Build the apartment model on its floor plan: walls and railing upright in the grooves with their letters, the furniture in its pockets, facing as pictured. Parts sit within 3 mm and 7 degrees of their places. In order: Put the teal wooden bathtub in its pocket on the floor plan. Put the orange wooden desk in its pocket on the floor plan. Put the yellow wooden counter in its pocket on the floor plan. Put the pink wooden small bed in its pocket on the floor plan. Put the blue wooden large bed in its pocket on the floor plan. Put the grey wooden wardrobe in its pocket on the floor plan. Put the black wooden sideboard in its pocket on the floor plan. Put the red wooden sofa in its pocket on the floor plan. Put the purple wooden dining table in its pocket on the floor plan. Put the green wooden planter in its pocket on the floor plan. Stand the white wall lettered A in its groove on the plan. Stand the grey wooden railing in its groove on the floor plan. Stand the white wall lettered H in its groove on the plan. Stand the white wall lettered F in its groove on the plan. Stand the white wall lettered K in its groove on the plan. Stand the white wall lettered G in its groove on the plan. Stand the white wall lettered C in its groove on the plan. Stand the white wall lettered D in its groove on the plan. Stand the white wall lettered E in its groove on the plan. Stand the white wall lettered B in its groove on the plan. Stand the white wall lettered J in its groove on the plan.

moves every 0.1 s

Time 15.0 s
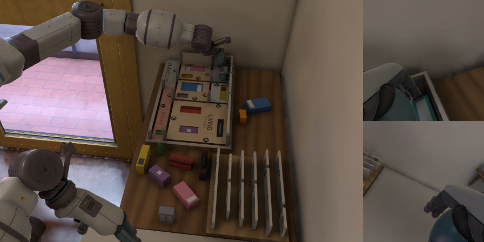C544 R458696358501600499593499463119t521486652i530630654m506630655e376664269 L545748592533593484488487402047t522488653i521397655m509444579e409677573

L498501501
L498501500
L499500500500500501500
L501501500500500504500
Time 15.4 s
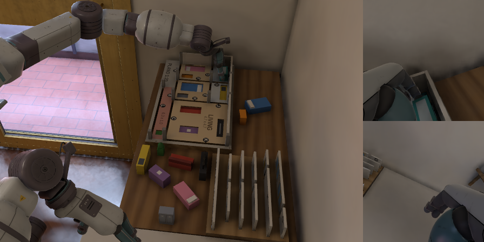C544 R458696359501600499593499463119t521486652i530630654m506630655e376664269 L544748593532593484488487402047t522488653i521397655m509444579e408677574

L503501500501501506500
L504502499501501506500
L503501499501500504500
hold
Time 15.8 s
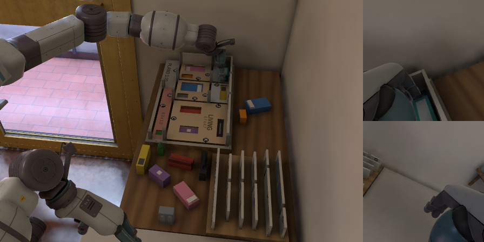C544 R458696359501600499593499463119t521486652i530630654m506630655e376664269 L545749592526595484488487402047t522488653i521397655m509444579e413679571

hold
hold
L500500500
Lt500486499i501514499
Lt500494500i501506500
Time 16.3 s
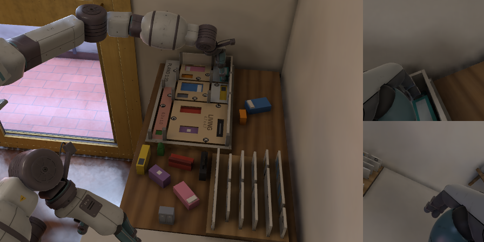C544 R458696359501600499593499463119t521486652i530630654m506630655e376664269 L545749592526595485488487402047t522488653i521397655m509444579e413679571

Lt500501500i500499500
hold
Lt500501500i500499500
hold
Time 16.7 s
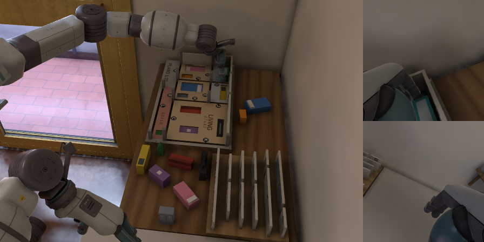C544 R458696359501600499593499463119t521486652i530630654m506630655e376664269 L545749592526595485488487402050t522490653i521395655m509444579e413679571

Lt500502500i500498500
Lt500506500i500494500m500501503
Li500493500m500501507
Lt499503500i500496500m500502509
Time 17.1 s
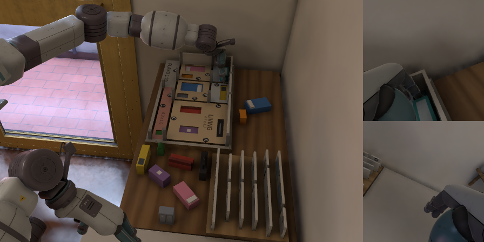C544 R458696358501600499593499463119t521486652i530630654m506630655e376664269 L545749592526595485488487402058t522495653i521389655m509446584e413679571

Lm500501509
L500498499506500499500m500500507
L500494498514500499500
L500492496519500498500
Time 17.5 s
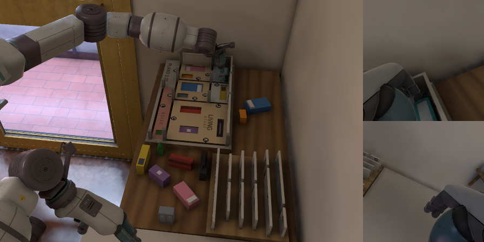C544 R458696359501600499593499463119t521486652i530630654m506630655e376664269 L545748593527596496488499401058t521495653i521389655m509446592e413679571

L501491496520500497500
L500492495520501497500
L500493495519501498500t500499500i500501500m500500501
L500494493520500498500
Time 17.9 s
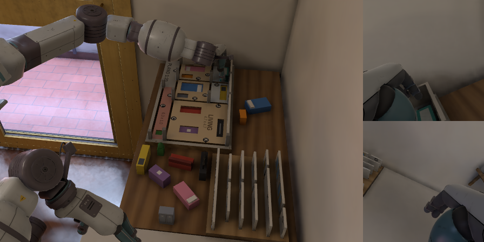C544 R458696359501600499593499463119t521486652i530630654m506630655e376664269 L545744592530593522488526404057t521495653i521389655m509446593e413680571

L500495492519500498500t501493500i501507500m500500499
L500498495514500498500t500498500i500502500m500499500
L500502503t500496500i500504500
L501504508i500502500m500500501e502498499
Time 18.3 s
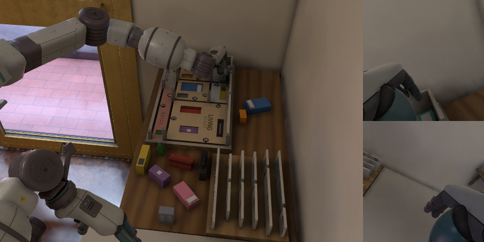C544 R458696358501600499593499463119t521486652i530630654m506630655e376664269 L545743592532588536489541410051t521491653i521394655m509445593e414682569

L501504508t500492500i500508500m500500498
L501504507t501486500i501514500m500501496
L500504506t501481499i502518499
L501504507t501483498i502516498m500500496
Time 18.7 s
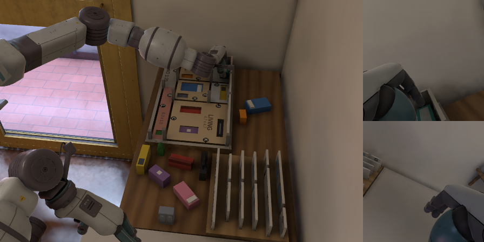C544 R458696358501600499593499463119t521486652i530630654m506630655e376664269 L546745595532588536489541410026t522475653i523411654m509446589e415681569

L501503507t499505500i499493500m500500503
L501503507t499511501
L501502507t499512501
L501501505t500505500
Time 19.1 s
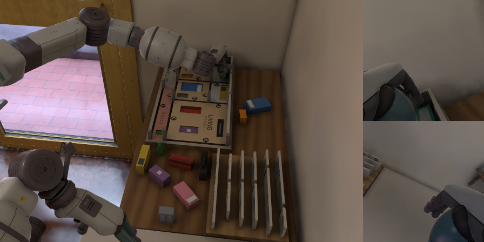C544 R458696359501600499593499463119t521486652i530630654m506630655e376664269 L546746597532588536489541409040t521484653i522401655m509446592e415682569

Lt500502500
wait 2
Lt500499500
L499501499t500498500
L498501495
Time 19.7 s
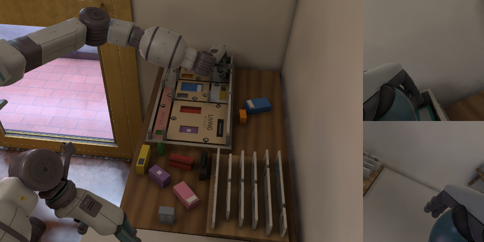C544 R458696359501600499593499463119t521486652i530630654m506630655e376664269 L546746597532588536489541409041t521485653i522401655m509446592e415682569

L498497493t500498500
L499488494
L500477497500500501500
L501468494499499501500
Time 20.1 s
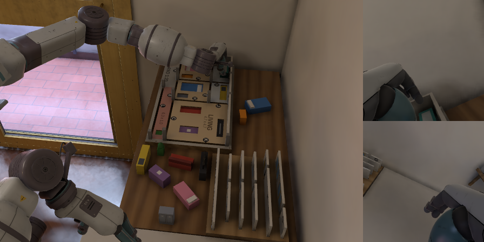C544 R458696359501600499593499463119t521486652i530630654m506630655e376664269 L546740595531588536489541410040t521484653i521401655m509446592e414681570

L504465486498499502500
L507471472496498504500
L510481459493497506500e521498485
L513492448492497507500e527501479
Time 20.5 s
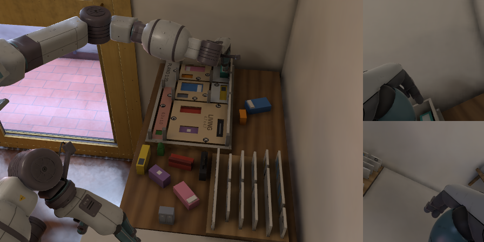C544 R458696359501600499593499463119t521486652i530630654m506630655e376664269 L548730583525592530490534406040t521484653i521401655m509446592e418679567

L514499445491497508500e532504474
L513506443491496508500e532507471
L512509444491496508500e532507469
L512511444491496507500e531507468
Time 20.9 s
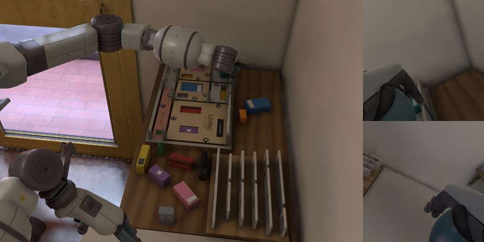C544 R458696359501600499593499463119t521486652i530630654m506630655e376664269 L553732560514597519491521403040t521484653i521401655m509446592e430681556

L513512445491497507500
L513514446491497507500
L512515447491497507500
L511517450491496507500
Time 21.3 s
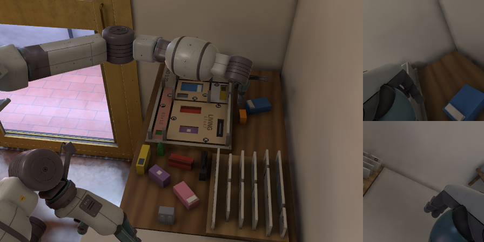C544 R458696358501600499593499463119t521486652i530630654m506630655e376664270 L557738537504600507494507400040t521484653i521401655m509446592e442685543

L509517457492497505500
L507516470495498503500e514504477
L503513484497499502500
L501506494
